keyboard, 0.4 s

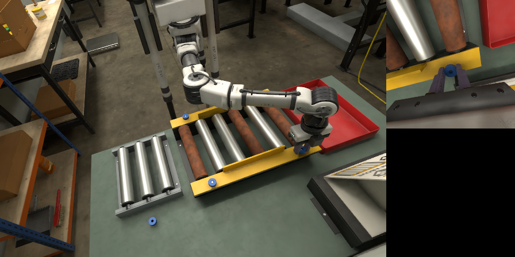R 283 653 413, 0 100 1, 97 0 23, 27. Base. Camera 768, -11 76 64, 99 15 0

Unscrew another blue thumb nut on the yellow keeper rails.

> q52 x5
